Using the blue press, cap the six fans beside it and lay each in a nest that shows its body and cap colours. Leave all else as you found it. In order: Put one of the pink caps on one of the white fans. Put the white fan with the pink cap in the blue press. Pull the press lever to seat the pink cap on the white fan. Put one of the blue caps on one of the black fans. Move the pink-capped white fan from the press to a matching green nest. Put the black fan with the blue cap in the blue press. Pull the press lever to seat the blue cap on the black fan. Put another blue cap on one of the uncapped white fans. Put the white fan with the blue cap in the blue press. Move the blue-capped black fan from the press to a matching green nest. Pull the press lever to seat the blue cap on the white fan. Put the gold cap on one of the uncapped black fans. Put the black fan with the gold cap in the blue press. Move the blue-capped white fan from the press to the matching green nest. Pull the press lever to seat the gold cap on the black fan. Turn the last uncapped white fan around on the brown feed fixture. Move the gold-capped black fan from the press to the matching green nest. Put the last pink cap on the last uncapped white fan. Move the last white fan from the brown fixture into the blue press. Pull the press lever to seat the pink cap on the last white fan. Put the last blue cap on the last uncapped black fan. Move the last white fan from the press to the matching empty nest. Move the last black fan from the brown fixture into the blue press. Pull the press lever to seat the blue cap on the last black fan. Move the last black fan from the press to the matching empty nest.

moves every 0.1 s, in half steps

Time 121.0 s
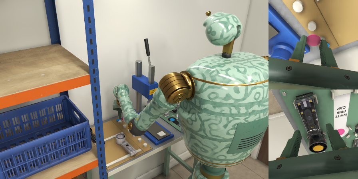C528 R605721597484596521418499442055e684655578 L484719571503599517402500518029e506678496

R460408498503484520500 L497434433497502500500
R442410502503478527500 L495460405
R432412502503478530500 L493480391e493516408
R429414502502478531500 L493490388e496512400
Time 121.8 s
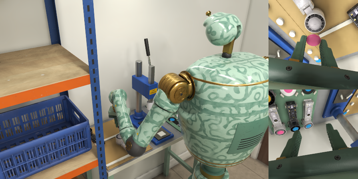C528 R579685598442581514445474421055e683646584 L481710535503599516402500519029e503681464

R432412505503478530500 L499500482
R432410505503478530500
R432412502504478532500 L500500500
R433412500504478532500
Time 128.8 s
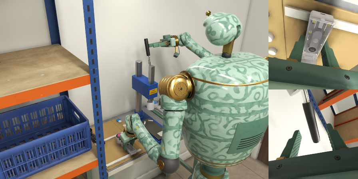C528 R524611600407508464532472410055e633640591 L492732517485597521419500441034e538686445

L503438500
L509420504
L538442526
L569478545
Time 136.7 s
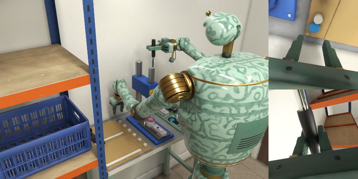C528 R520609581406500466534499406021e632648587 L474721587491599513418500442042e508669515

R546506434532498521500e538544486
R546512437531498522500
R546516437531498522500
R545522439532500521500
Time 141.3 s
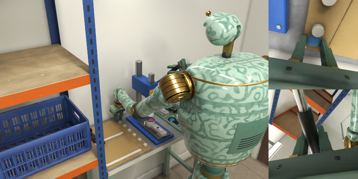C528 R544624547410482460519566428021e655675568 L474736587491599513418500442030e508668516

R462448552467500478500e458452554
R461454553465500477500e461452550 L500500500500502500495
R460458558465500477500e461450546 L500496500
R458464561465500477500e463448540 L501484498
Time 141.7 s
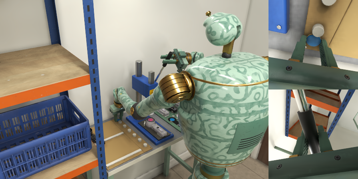C528 R536615559408488463529544415021e646664579 L474735587491599513418500443029e508668516

R457468563465500477500e464448536 L501464498
R457476563468500476500 L500434497
R454480563468502476500 L496412495
R453486565468502476500 L479410477
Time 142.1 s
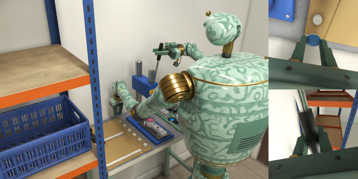C528 R526610573407496465534517408021e639653586 L473721587491599514418500443029e508669514

R453492565467502478500 L457426456
R453498565468502479500 L436456438e466500468
R453502565468500479500 L425480430
R455508561469500478500 L420492424
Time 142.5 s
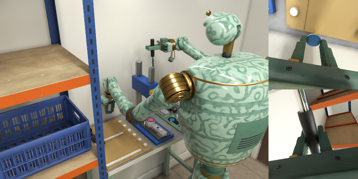C528 R516610586407503464535488407021e631644589 L460712574491599513418500443029e503670508

R460510555473502480500 L420494424
R470508540481502486500 L420494424499500502500
R480504527487502491534 L421492425
R491500513494502495500 L423494426
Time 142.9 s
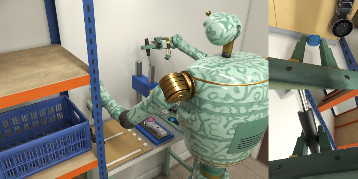C528 R511613594407507464533472410036e624638589 L442711558491599513418500443029e494669498

L426494431
R500500500 L443494446
R503500502 L464496464
R515498506 L485498484
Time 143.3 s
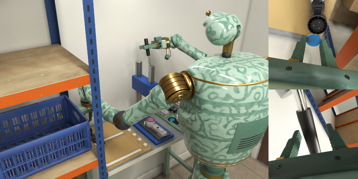C528 R511613595407507465532472410055e623637589 L432710548491599513418500443029e488666492

R535498513 L496500495
R563502516500502497500
R580514516499504494500
R572538496496510485500
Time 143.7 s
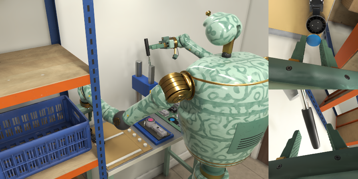C528 R524615598406510467529471409055e634640591 L432710548491599513418500443029e488666492

R556562474496516475500
R548578458497520470500
R544584453498522469500
R544584453496522468500
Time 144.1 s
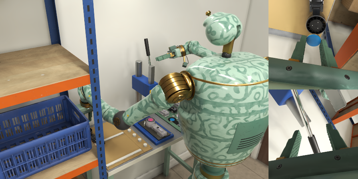C528 R534631590406530482507465407055e652641593 L432710548491599513418500443029e488666492

R546582454495520469500 L500498500
R546584454495520469500
R544586453496522468500
R541584454496522468500
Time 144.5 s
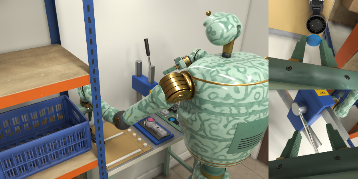C528 R544649580413550495484463408055e661641593 L431710548491599513418500443029e488666492

R539584457496522468500
R532584456496522468500
R525582456495522469497
R516582457495522469500
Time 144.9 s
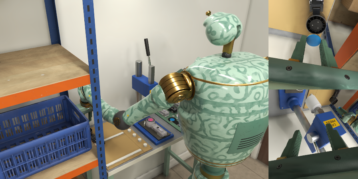C528 R550667571427568507461467414052e658644592 L431710548491599513418500443029e488666492

R510584460496522468500
R501584461496522468500
R494582461496522468500
R486582462495522469500
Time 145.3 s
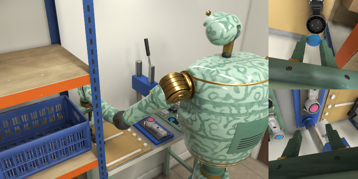C528 R550685562446583515442476422052e645649589 L431710548491599513418500443029e488666492

R477582463495522469500
R470582463496522468500
R464582464498522469500
R460578466497522470500
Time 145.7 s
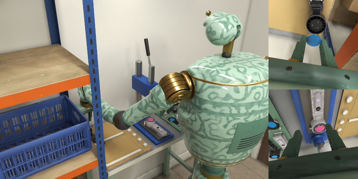C528 R543702555469593520426490434052e626654581 L431710548491599513418500443029e488666492

R462572467497520473500
R471556472498516479500
R481536481498510486500
R491516491
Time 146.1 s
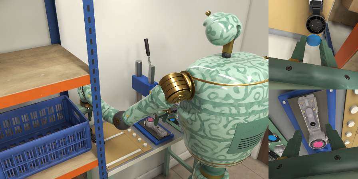C528 R537713550485597521418500442052e611656571 L431710548491599513418500443029e488666492

R498504499
hold
hold
R499514502 L500516497
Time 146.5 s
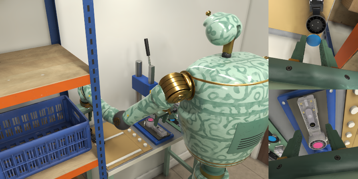C528 R537714550485597521419500442052e611657570 L431711548491599513418500443029e488666492

R498534506500502500500 L499536494
R497552510 L499552494
R497560510 L498558496
R497552510 L500546497
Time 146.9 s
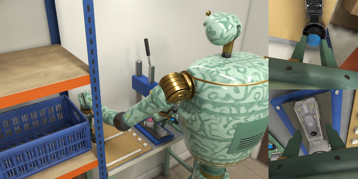C528 R537725552486597521418500443052e612660567 L431722547491599512418500443029e489667491

R497536508 L501528498
R499516504 L500514500
hold
hold
R500500500
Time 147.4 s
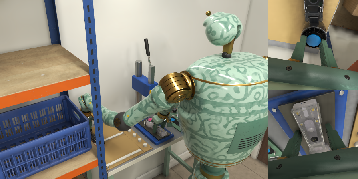C528 R536728553485597521418500443052e612662566 L431725547491599513418500443029e489667491

R500500500500500500478 L501500498
hold
hold
hold
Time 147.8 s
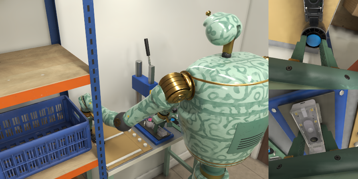C528 R536728553485597521418500443035e612662566 L431725547491599513418500443029e489667491

L500498500500500500510
R501498498500500500494 L500498500500500500504
hold
hold
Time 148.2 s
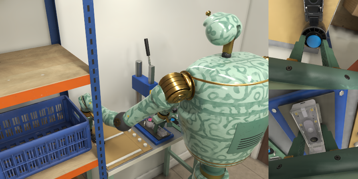C528 R536728553485597521418500443035e612662566 L431725547491599513418500443033e489667491

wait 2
R501492498
R504478495
R517468500 L501490498500500500508
R541462512 L501474498
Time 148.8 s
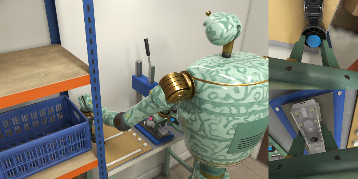C528 R538725552485597521418500443035e613661568 L431724547491599513418500443041e489667491

R560470529 L515466489502494501503
R576488546 L539470467506484505500
R583502556 L562484446508476506500
R585506557 L571498433510474507500
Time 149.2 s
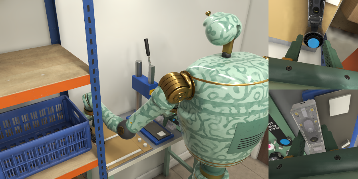C528 R552721561485597521418500442035e628661577 L438718541486598515424499435044e495675481

R583506559 L567506440508478506500
R583506559 L550508455505484504500
R582506557e587482527 L529504474502490501500
R582508557e586480521 L513502489
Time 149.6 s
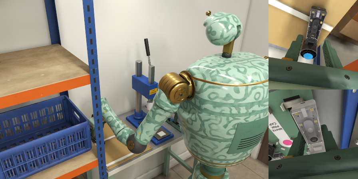C528 R570723573485597521418500443035e647658583 L448719531481597517433500426044e505682469

R581506559e585480515
R577504557e583478509
R566504546e569480504
R546504531e547486500
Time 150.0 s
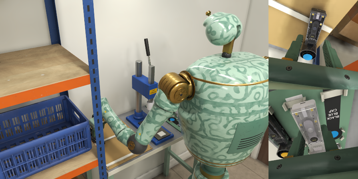C528 R586724585485597520418500442035e664654586 L449719531481597517433500426044e505682469

R527502517e527492500
hold
R502498501502500501500
hold
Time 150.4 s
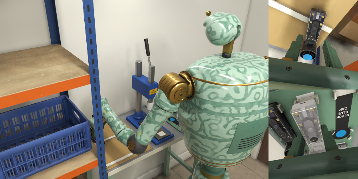C528 R590725587485597521418500442035e668653585 L449719531481597517433500426044e505682469

hold
R500510500500502500500 L491496506500504500503
R499520502 L480490517498508499500
R499526502 L462480534495514496500
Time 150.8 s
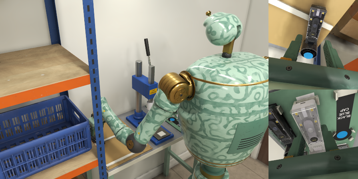C528 R590727587485597521418500443035e667654585 L447718532482597517431500427047e503681471

R497528500 L449472547492520494500
R498526499 L441468553492522494500
R500520500 L442468552492520494500
R503512500 L456474540495516496500
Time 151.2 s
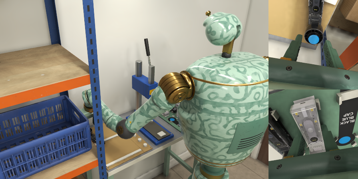C528 R589732588485597521418500443035e666657583 L436714542488598514422499437047e491671485

R501506498500500500517 L472482524497510498500
L487492511
L496496502500502500500
hold
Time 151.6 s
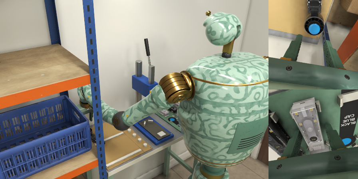C528 R589733587485597521418500443052e666657583 L431711547491599512418500442047e487666490

hold
L500500500
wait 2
R501496498
R502482497
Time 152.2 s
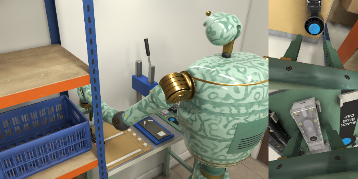C528 R589733587485597521418500443052e666657583 L431711547491599512418500443047e487666490

R502462497500500500503
R501434496502500501500
R496410495500498503500
R478404499502490514500e513458522
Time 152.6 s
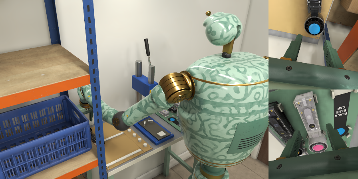C528 R590723587484596522418499443055e668652586 L431711547491599512418500443047e487666490

R458410506502482524500
R447412511503478530500
R443412513505478531500
R442412512504476532500
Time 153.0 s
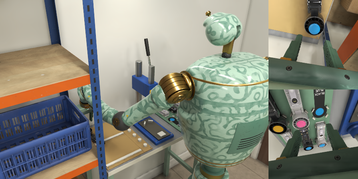C528 R579701589463591520429486431055e671645589 L431711547491599512418500443047e487666490

R442412512502476531500
R443412513502478531500
R443412513505478531500
R445412511505478531500
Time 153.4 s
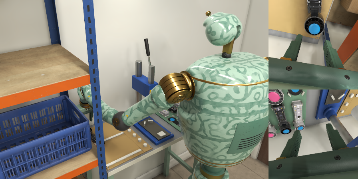C528 R567683592441579513446473420055e672640591 L431711547491599512418500443047e487666490

R446412510504478532500
R446412510504476532500
R446410510504476532500
R446410510504478532500
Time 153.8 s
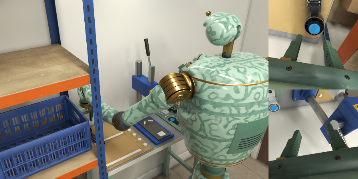C528 R555664594423563503468465412055e670637593 L431711547491599512418500443047e487666490

R447408511504478532500
R449408509505478531500
R449410509505478531500
R449410509504478532500
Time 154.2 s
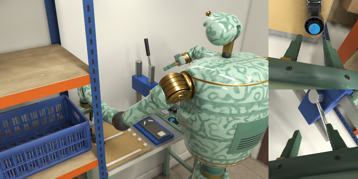C528 R543645596411544491491463408055e663635594 L431711547491599512418500443047e487666490

R449408509504478532500
R451410509505478531500
R451410509505478531500
R454412509504478532500
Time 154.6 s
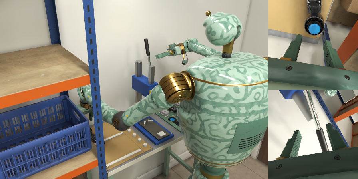C528 R532626599406524476515466407055e651637595 L431711547491599512418500443047e487666490

R455416507503480530500
R466434505503484522500
R478456503503490517500
R492478501
